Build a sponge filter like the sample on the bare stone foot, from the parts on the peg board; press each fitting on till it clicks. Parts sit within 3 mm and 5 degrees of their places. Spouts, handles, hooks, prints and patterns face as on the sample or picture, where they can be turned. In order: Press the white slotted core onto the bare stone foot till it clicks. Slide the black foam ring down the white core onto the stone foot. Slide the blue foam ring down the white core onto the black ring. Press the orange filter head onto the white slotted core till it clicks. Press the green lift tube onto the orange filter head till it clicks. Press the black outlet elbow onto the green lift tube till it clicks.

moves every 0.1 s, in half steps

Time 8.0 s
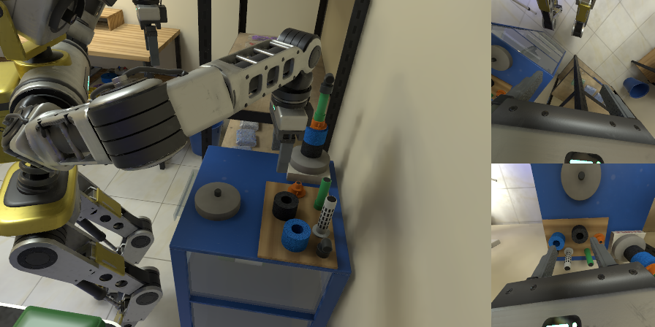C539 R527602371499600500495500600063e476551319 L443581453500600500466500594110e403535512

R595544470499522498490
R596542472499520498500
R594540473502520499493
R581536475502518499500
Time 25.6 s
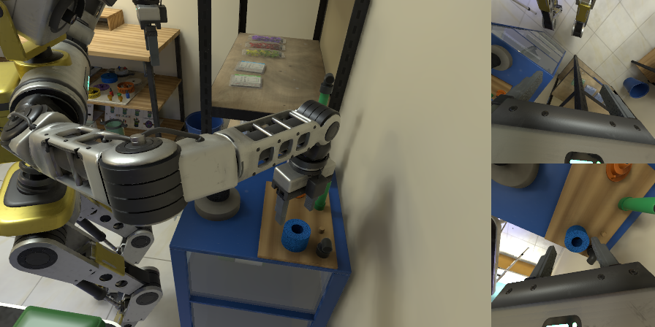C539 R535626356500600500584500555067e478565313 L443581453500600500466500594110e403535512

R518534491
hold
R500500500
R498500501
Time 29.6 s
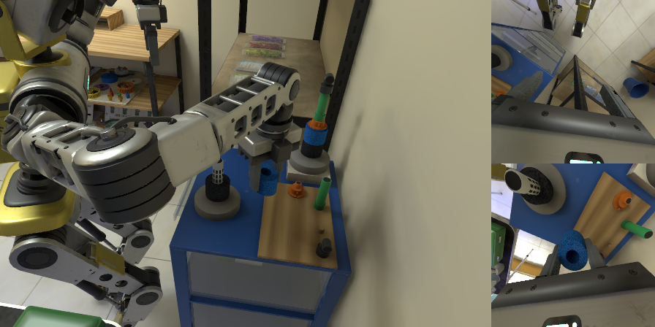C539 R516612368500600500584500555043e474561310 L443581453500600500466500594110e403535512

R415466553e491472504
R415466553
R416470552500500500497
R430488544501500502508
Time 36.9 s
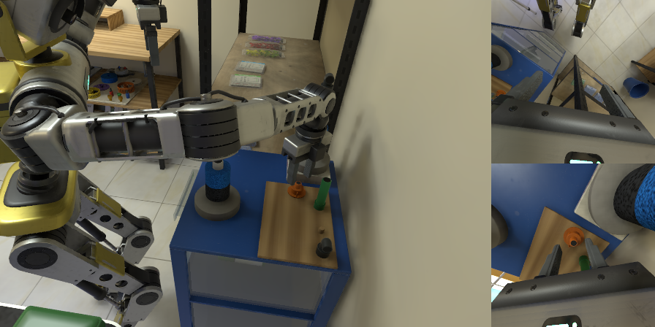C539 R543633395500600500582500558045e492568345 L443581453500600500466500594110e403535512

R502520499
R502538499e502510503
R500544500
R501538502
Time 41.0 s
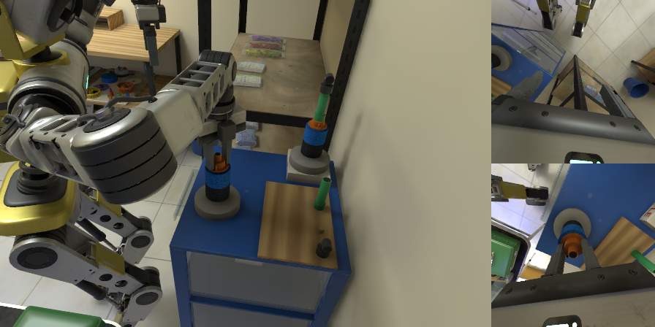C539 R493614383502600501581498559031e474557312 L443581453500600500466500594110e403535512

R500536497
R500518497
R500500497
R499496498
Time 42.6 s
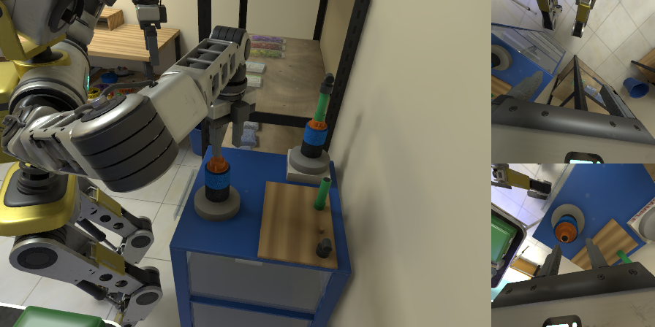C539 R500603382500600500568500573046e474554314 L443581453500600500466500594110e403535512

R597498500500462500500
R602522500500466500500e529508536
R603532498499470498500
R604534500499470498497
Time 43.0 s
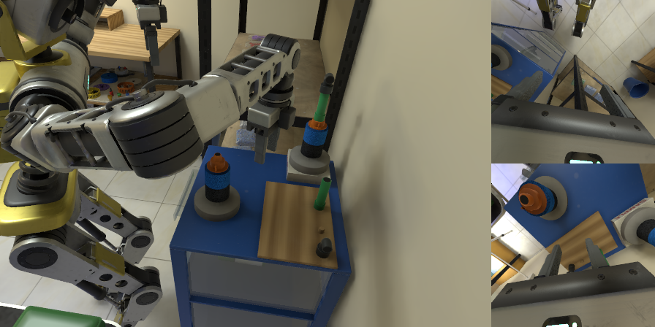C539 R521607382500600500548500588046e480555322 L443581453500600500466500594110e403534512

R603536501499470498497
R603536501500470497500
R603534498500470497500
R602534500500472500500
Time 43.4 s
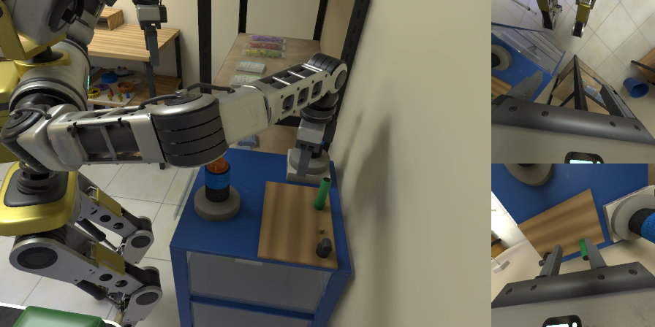C539 R543614382499600500528500596043e488561334 L443581453500600500466500594110e403535512

R590530501499474498500
R571524502500478497500
R540514500500488497500
R514506499
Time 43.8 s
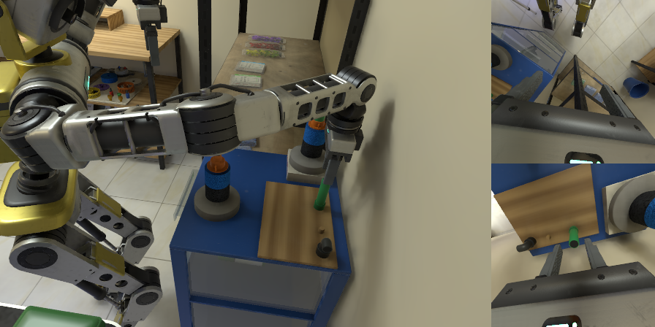C539 R555618383499600500516500599043e492567348 L444581453500600500466500594110e403535512

hold
hold
R503530500
R503558500
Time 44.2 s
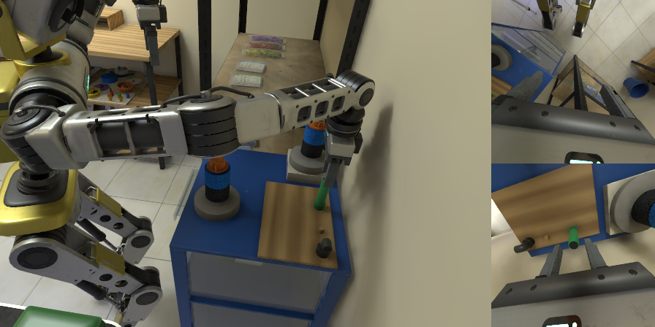C539 R556622383500600500516500599043e493568348 L443581453500600500466500594110e403535512

R503568500
R501560502
R500538500
R500516500
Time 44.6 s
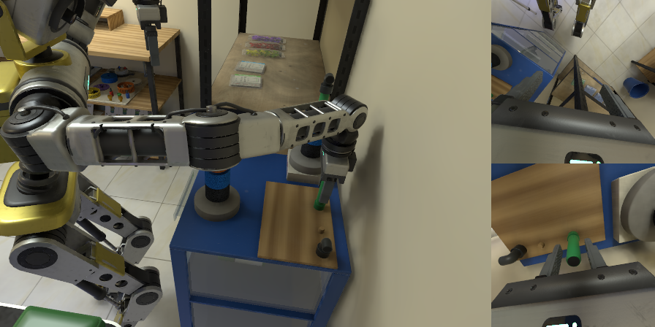C539 R556633382500600500516500599043e494573347 L444581453500600500466500594110e403535512

R500504500
hold
hold
R500500500500500500460
R500500500500500500460
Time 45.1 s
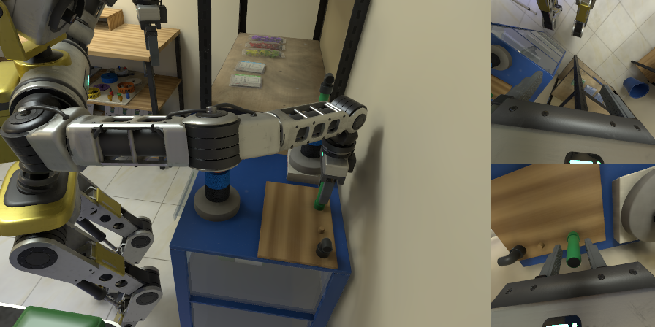C539 R556633383500600500516500599031e494573347 L443581453500600500466500594110e403535512

R500500500500500500469
hold
R498484501e500488503
R498458501e495474504
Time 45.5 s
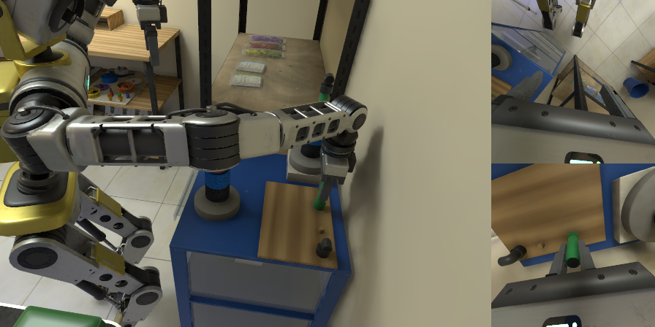C539 R556632382500600500516500599021e493573347 L444581453500600500466500594110e403535512

R484434502
R463420500
R440422500
R422436498
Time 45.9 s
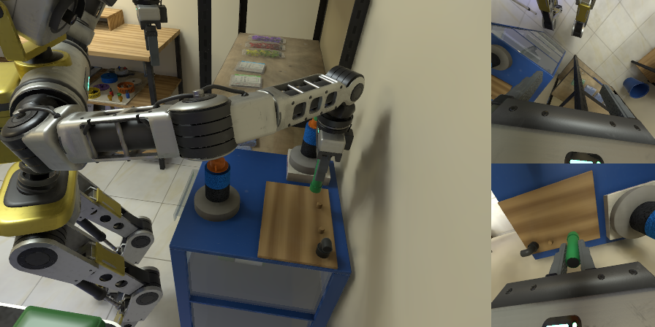C539 R549616383501600500516500599021e490563340 L443581453500600500466500594110e403535512

R412448498
R406454497
R404458498
R404458498e468476454
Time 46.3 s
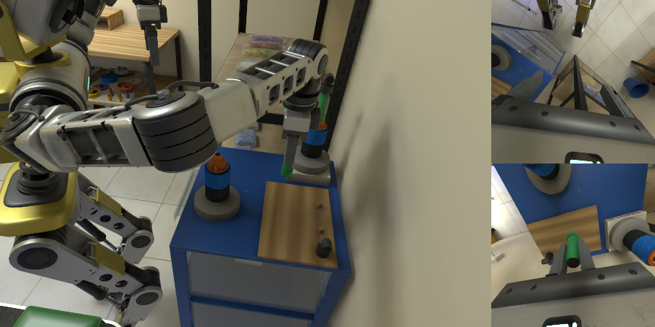C539 R529606382501600500516500599021e483558327 L443581453500600500466500594110e403535512

R404458498e469476461
R404458498e471480464
R404458501e472484469
R404460501e473484473
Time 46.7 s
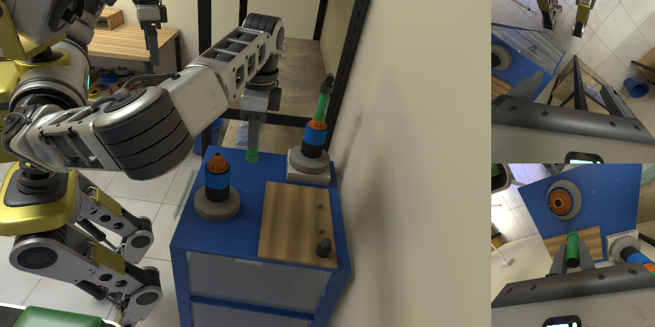C539 R509597382501600500516500599021e477553318 L443581453500600500466500594110e403535512

R412472498
R427488499
R450502500
hold
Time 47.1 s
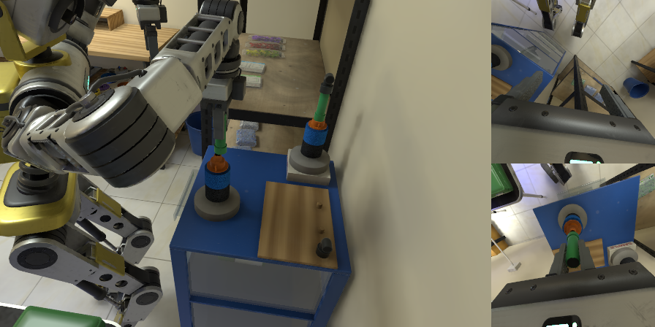C539 R493594382501600500516500599021e473552314 L443581453500600500466500594110e403535512

R496500501
hold
hold
R501508502
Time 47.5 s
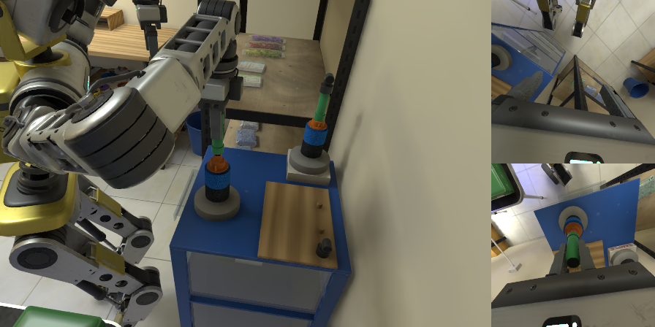C539 R493594382500600500516500599021e473552314 L443581453500600500466500594110e403535512

R501518502
R500524500
R500528500
R500532500
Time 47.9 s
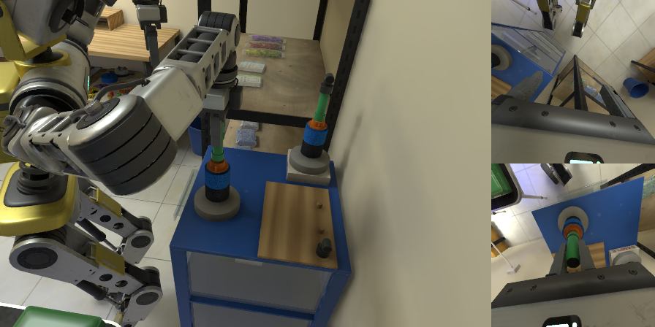C539 R493599382500600500516500599021e474554313 L443581453500600500466500594110e403535512

R500534500
R500534500e502506499
R500540500
R502542499
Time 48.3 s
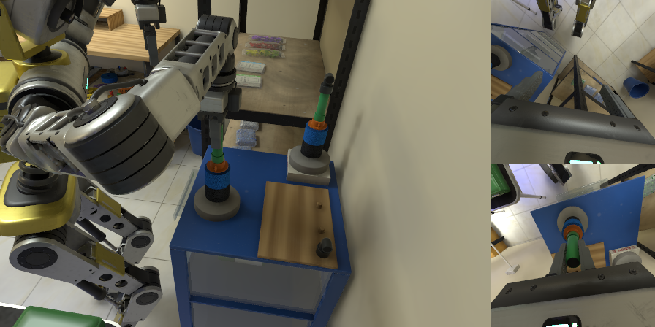C539 R492600382501600500516499599021e474554313 L443581453500600500466500594110e403535512

R502538499
R502520499
R502500499
R500496500
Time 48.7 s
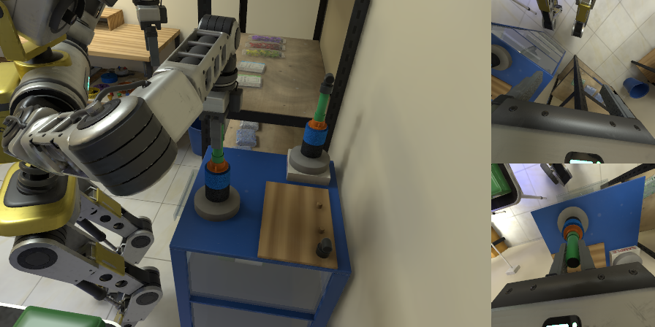C539 R493600382500600500516500599021e474554313 L444582453500600500466500594110e403535512

hold
hold
R500496500
R500496500500500500523
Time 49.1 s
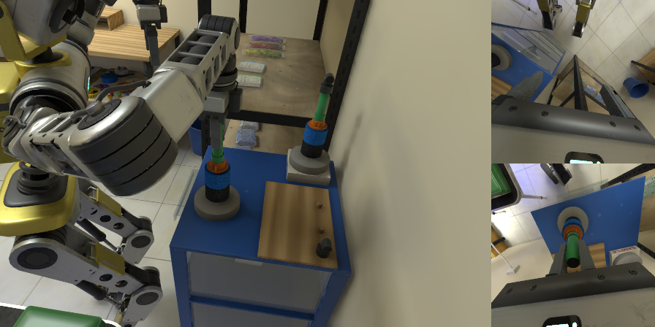C539 R493600382500600500516500599023e474554313 L444581453500600500466500594110e403535512

hold
hold
hold
R500494500
R502466499
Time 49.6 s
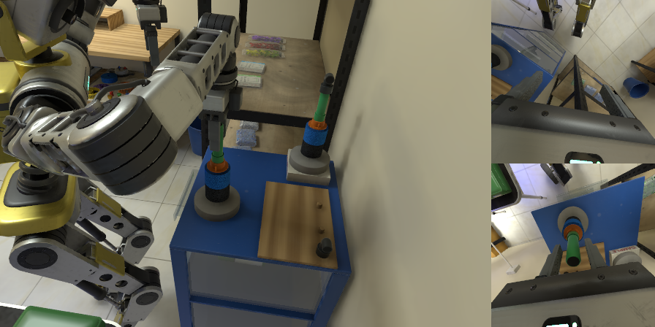C539 R493599382500600500516500599044e474554313 L443581453500600500466500594110e403535512

R505434496
R522422486500498500500e492474509
R542432476e493480508
R561480465500498500500e500504497
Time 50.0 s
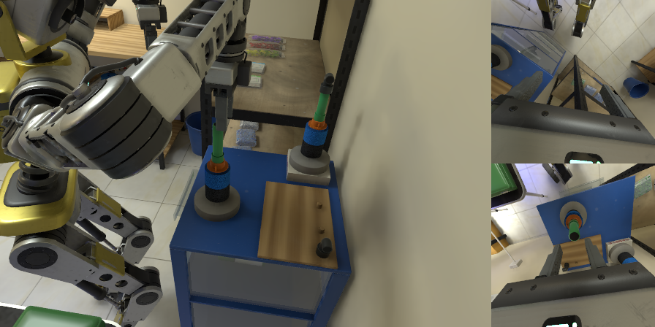C539 R497584380500600500515500599044e472549315 L443581453500600500466500594110e403535512

R572532457e506526488
R577562453500498500500
R576568454500498500503
R575568457
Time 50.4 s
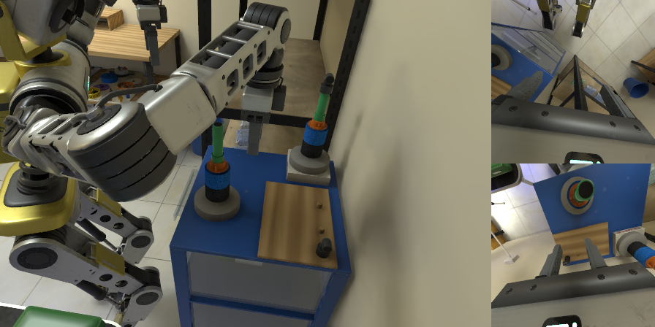C539 R513594370500600501513499599046e474556312 L443581453500600500466500594110e403535512

R575566457
R572566457499498498500
R572566457
R575566457e516518511
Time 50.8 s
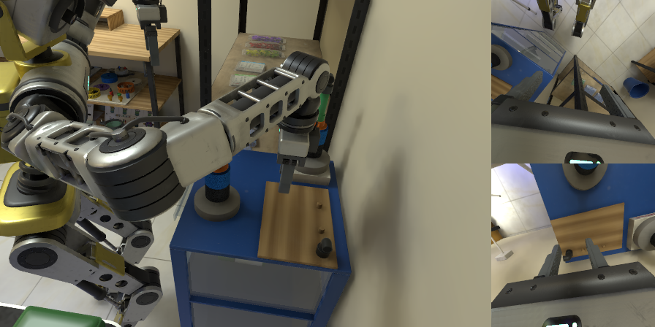C539 R529608361500600500513500599047e477563312 L443581453500600500466500594110e403535512

R575566457
R574566458
R572564459500498500500
R565556464
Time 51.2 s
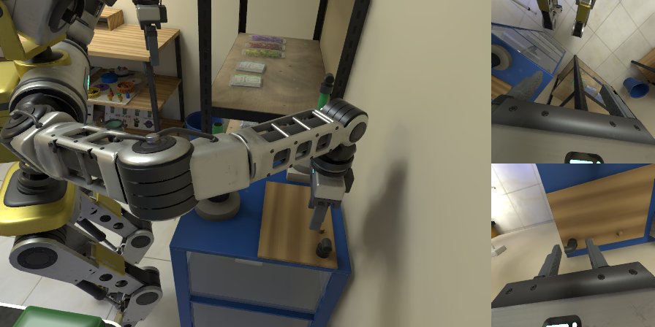C539 R545622351499600500512500599047e482567317 L443581453500600500466500594110e403535512

R551546472
R529526486500500497500
R510506497
hold
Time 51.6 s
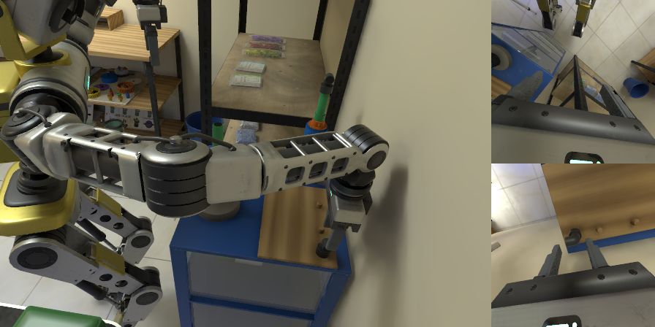C539 R552629347500600500511500599047e485571321 L443581453500600500466500594110e403535512

hold
R500500500
hold
R500510500
R498530501
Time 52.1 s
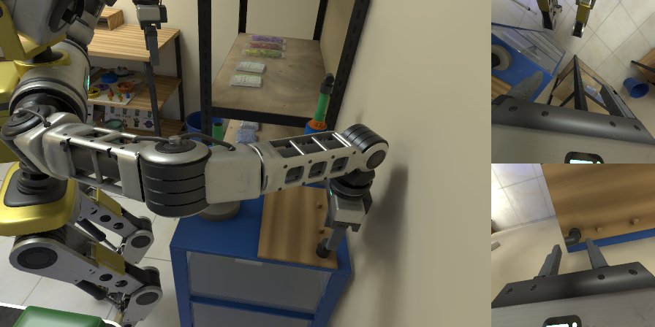C539 R552629347500600500512500599047e485571321 L443581453500600500466500594110e403535512

R497544500
R499544498
R500532500
R500518500
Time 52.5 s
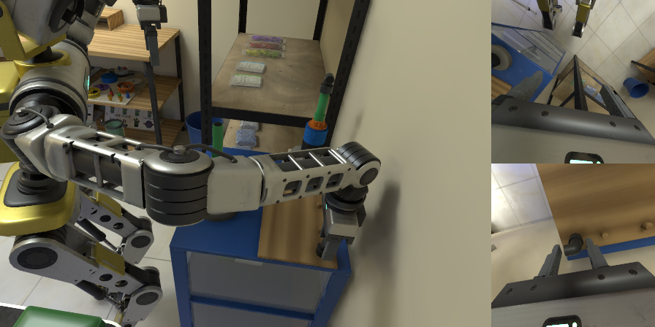C539 R552638347500600500512500599047e485574321 L443581453500600500466500594110e403535512

R500508500
hold
hold
R501500502500502500460
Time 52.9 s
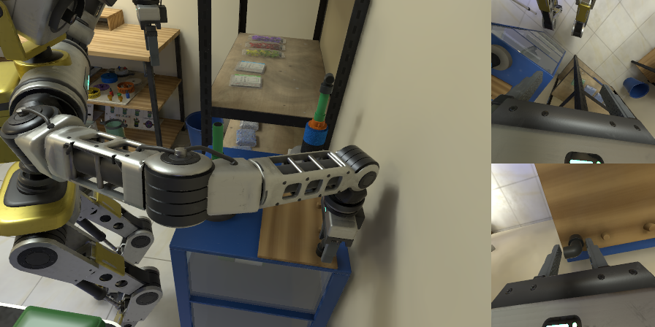C539 R552639347500600500512500599047e485575321 L443581453500600500466500594110e403535512

R500500500500502500460
R498500501500500500470
hold
R500494500
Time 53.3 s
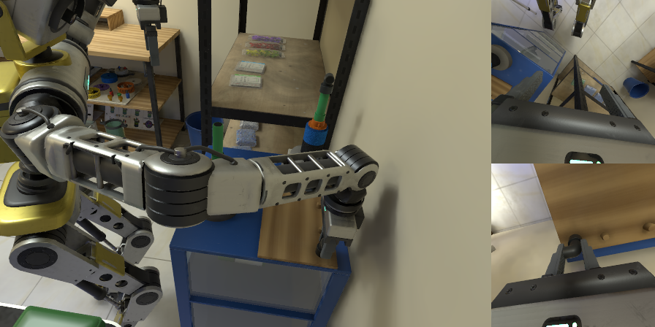C539 R551639347500600500512500599029e485575320 L443581453500600500466500594110e403535512

R500470500
R495442504
R480420513e488462491
R461410521
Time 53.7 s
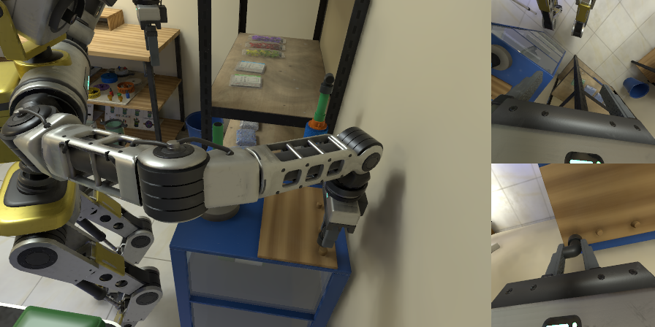C539 R550628348500600500512500599029e484570319 L444581453500600500466500594110e403535512

R444416532
R433426537
R426432542
R423436544
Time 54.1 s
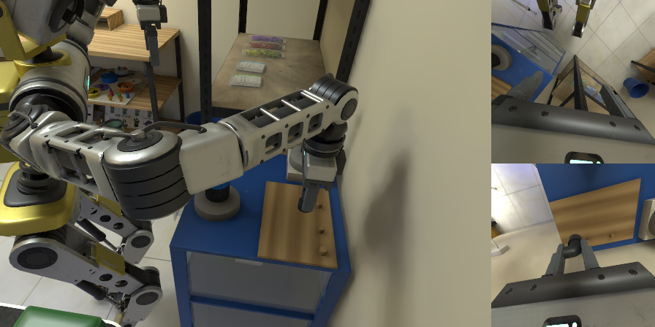C539 R536611356501600500512500599029e478564314 L443581453500600500466500594110e403535512

R423438544
R425436543e482472493
R423436544e484468499
R423436544
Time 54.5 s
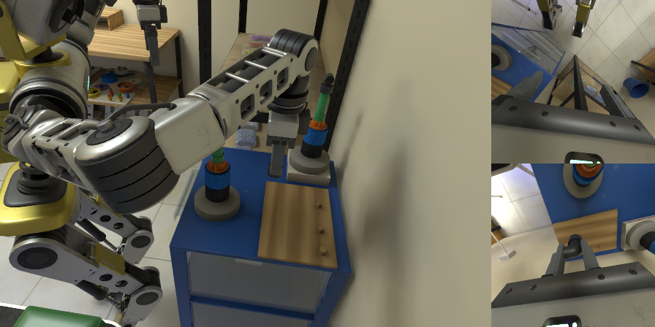C539 R520597365501600500512500599029e474558312 L443581453500600500466500594110e403535512

R423438544
R423438544
R423438544
R425444543
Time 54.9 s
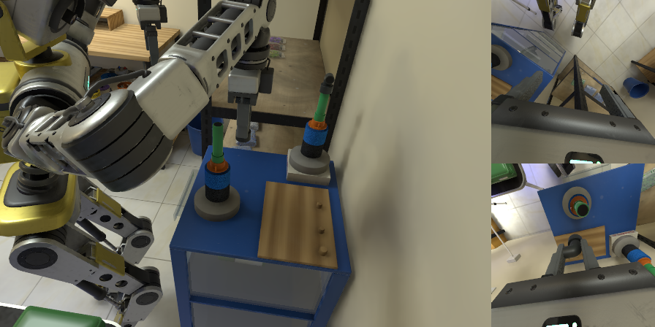C539 R503584375501600500512500599029e472551314 L443581453500600500466500594110e403535512

R436470538e492470513
R450496530
R472506516
R492504506501498502500
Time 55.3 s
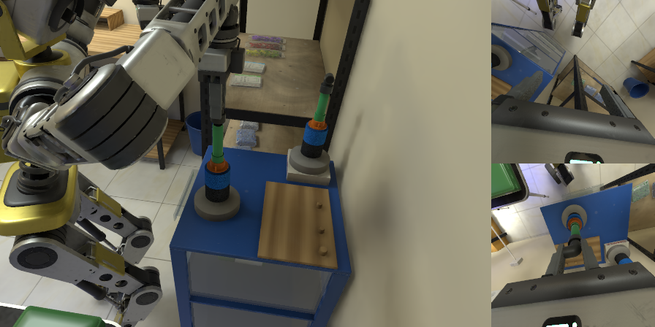C539 R492580381500600500512500599029e471547316 L443581453500600500466500594110e403534512

hold
R500500500
R500500500
R500508500
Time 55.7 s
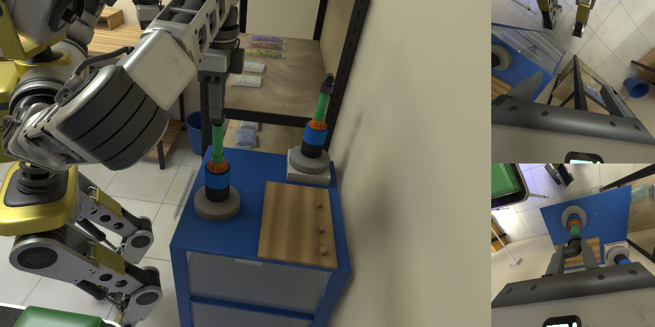C539 R492581381500600501511499599029e471547315 L443581453500600500466500594110e403534512

R503516500
R502524499
R502528499
R500532500
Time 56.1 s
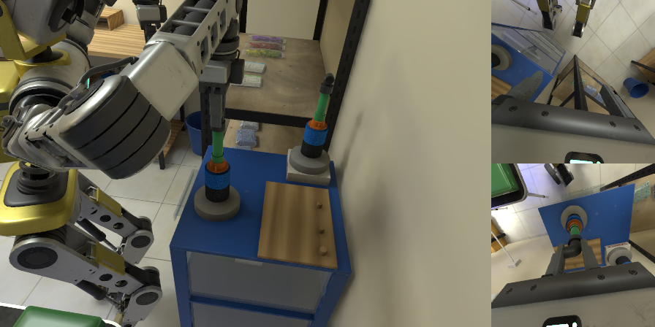C539 R493586381500600500511500599029e472549315 L443581453500600500466500594110e403535512

R500532500
R500534500
R502542499
R502542499
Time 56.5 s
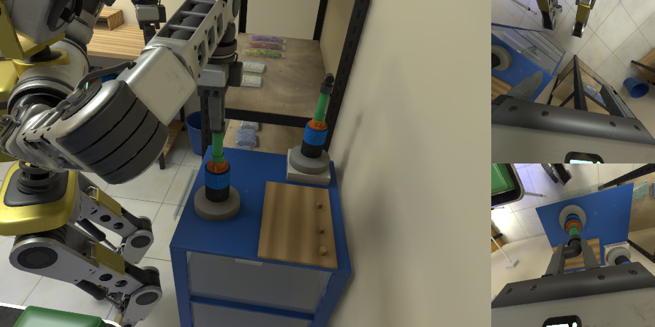C539 R492587381502600502512498599030e472551314 L443581453500600500466500594110e403534512

R500536497
R500516497
R500498497e499490508
R500494497
